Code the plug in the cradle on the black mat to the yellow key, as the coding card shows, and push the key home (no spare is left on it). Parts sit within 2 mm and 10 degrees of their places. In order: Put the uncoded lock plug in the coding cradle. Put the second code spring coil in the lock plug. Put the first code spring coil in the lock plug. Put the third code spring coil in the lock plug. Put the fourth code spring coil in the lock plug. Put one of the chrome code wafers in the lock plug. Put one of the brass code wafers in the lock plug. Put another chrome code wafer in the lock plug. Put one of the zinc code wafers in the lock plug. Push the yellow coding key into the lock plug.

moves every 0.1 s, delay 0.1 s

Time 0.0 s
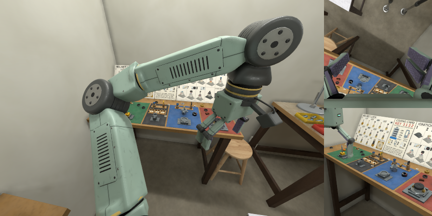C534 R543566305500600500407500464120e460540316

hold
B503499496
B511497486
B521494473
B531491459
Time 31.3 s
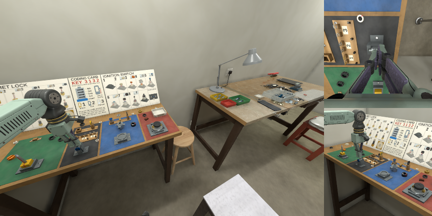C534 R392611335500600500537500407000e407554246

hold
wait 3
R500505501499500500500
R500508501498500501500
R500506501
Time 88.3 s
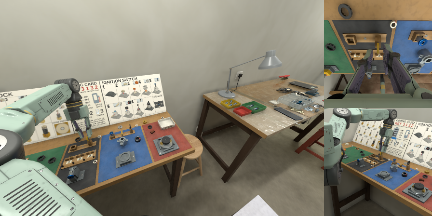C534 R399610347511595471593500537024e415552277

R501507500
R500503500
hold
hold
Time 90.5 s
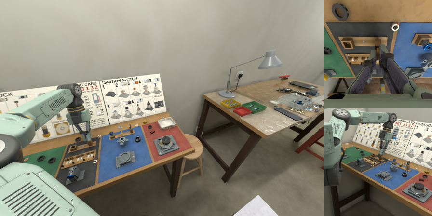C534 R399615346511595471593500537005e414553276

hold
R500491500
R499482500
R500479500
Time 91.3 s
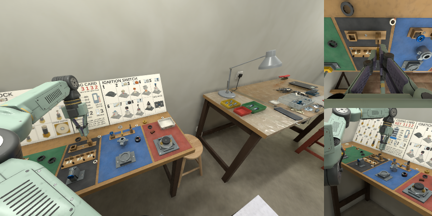C534 R399605346511595471593500537005e416550277

hold
R500500500
hold
B499500500
B492500500
B479499500
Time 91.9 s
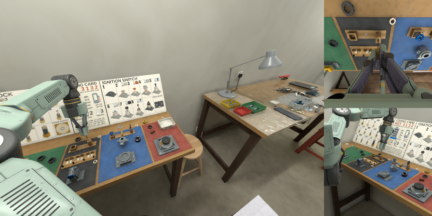C534 R399604346511595471593500537005e416549277

R500498498501500500500 B465499500
R501498498 B453499500
B445499500
B440499500
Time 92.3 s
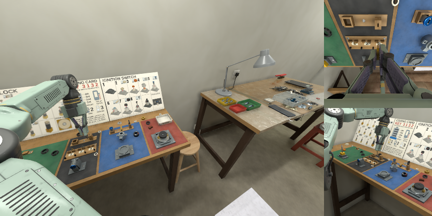C534 R399604346511595472593500537005e416549276

B442499499
B446498499
B456498500
B467499500
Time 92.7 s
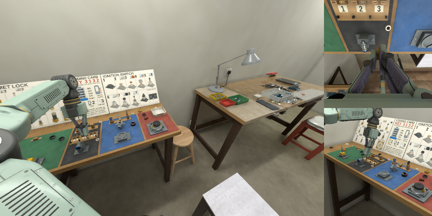C534 R399604346511595472593500537005e416549277

B482500500
hold
hold
hold
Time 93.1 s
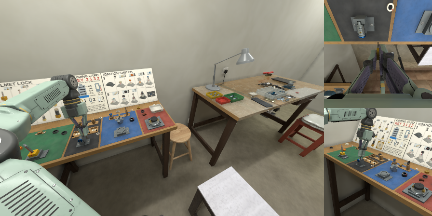C534 R399604346511595472593500537005e416549277

hold
hold
hold
hold
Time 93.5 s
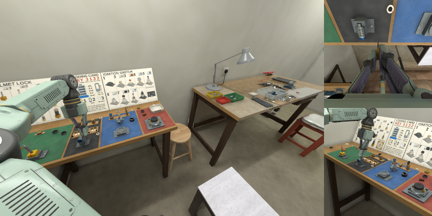C534 R399604346511595472593500537005e416549276

hold
R499503496510500504500
R498506492520500508500e485493443
R497507487526500510500e479508428
R497507488527500510500e481519426
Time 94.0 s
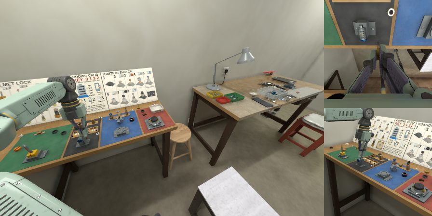C534 R399606345505599485593501537005e413547265

R497508489528500510500e489519427
R497508489528500510500
R497509489527500510500
R497510489527500510500
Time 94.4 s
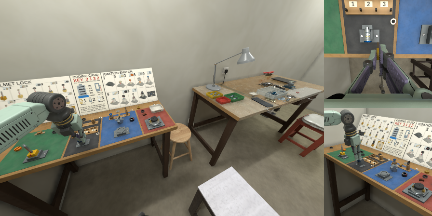C534 R397609340489596526593501537005e408554233

R497511489527500510500
R497511489528500511500
R497512489528500511500e516557444
R498512490527500510500
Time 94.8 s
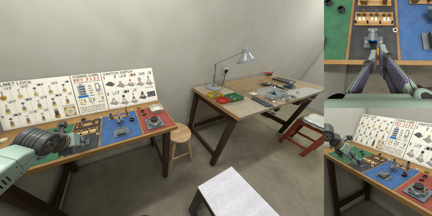C534 R396613335474574562593500538005e412568206

R498511491525500510500
R497510492522500509500
R498508495517500507500
R498505497511500505500
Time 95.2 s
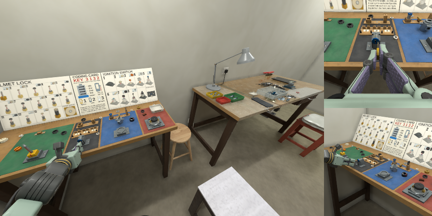C534 R395618331466542584593500537005e422600189

R499503498505500503500
hold
R500500500
hold
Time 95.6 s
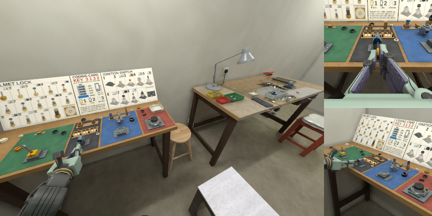C534 R395619330464531588593500537005e428612187

hold
hold
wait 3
R499501501
hold
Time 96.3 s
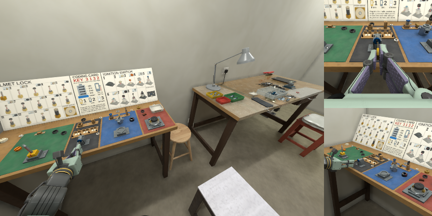C534 R395619330464531588593500537005e428611187

hold
hold
R498500501
R497500502
R498500502
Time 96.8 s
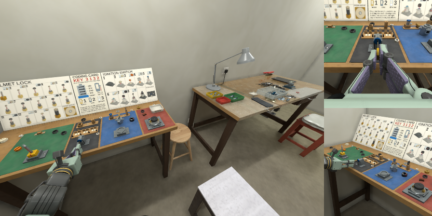C534 R394620331464531588593500537005e427612187

hold
R499500500
hold
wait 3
R500500500501499500500
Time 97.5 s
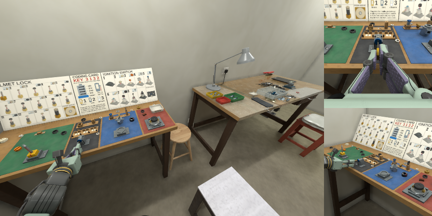C534 R393620331464531588593500537005e427611188

hold
hold
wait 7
R500500501
hold
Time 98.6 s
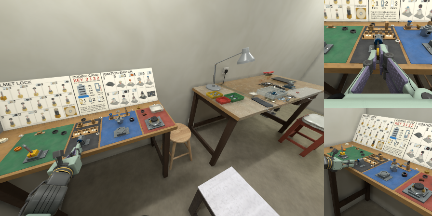C534 R393620331464530588592500538005e427613188

R500500501
R500500501
R500500501
R500500501
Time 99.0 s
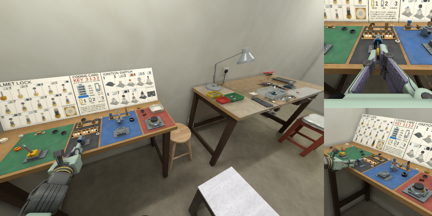C534 R393620332464530588592500538005e427613189

R500500501
hold
hold
hold
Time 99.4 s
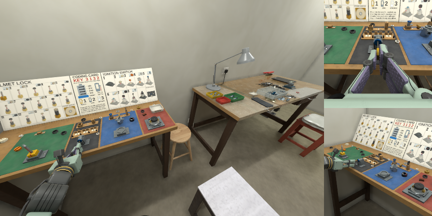C534 R393620332464530588592500538005e427614189

hold
hold
R498500504
R497500508
R496500510e492497509
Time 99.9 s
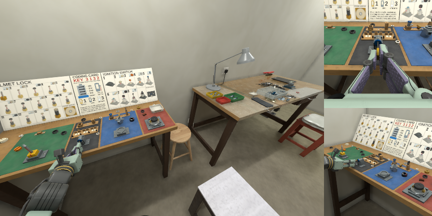C534 R393620333464530588592500538005e426614190

R496500509e492496508
R497500509e493499508
R496500509e494501509
R497500509500501500500e495501508
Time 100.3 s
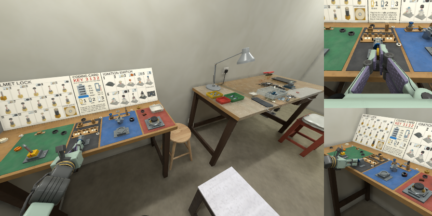C534 R391620337464530588592500538005e423613193

R497500508
R497501508
hold
hold
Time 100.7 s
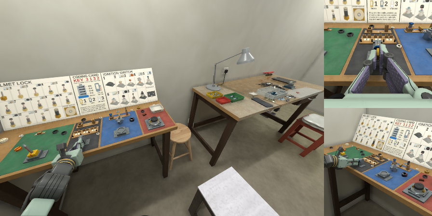C534 R391620339465531588593500537005e421613196

hold
hold
R499500502
R499500501500500500520
hold
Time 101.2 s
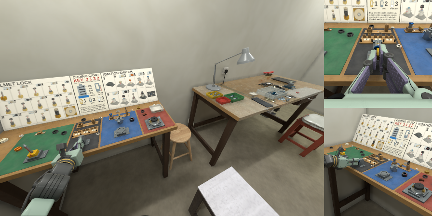C534 R391620339465531588593500537005e422613196

hold
R501500499
R501500499
hold
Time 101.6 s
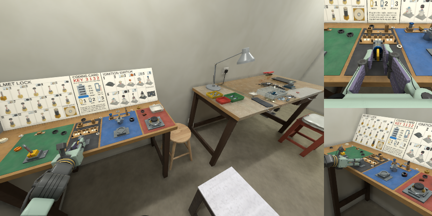C534 R390620339465531588593500537026e421613196

hold
hold
R503497490
R507495481500500500519
R509491477
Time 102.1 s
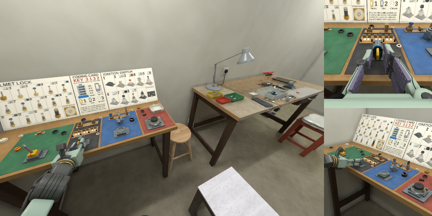C534 R391619337465531588593500537026e423612194

R509489479e511484479
R507487481
R506487484
R505489489
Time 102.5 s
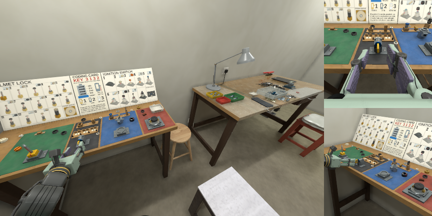C534 R395615328464531588593500537045e428607185

R503493493
R501497497
hold
hold
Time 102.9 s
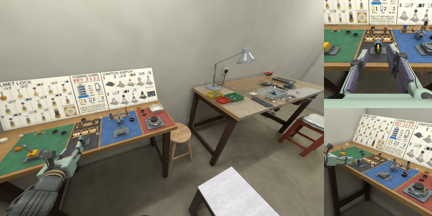C534 R396611324465531588593500537045e430603181

hold
hold
hold
hold
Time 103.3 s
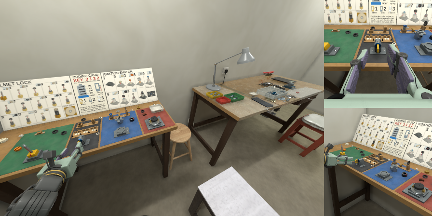C534 R396611325465531588593500537045e430603181

hold
hold
hold
hold
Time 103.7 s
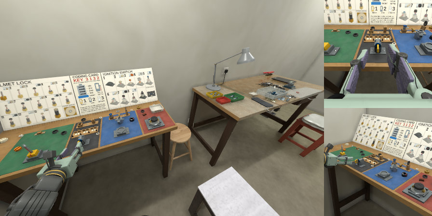C534 R396611325465531588593500537045e430603181

done
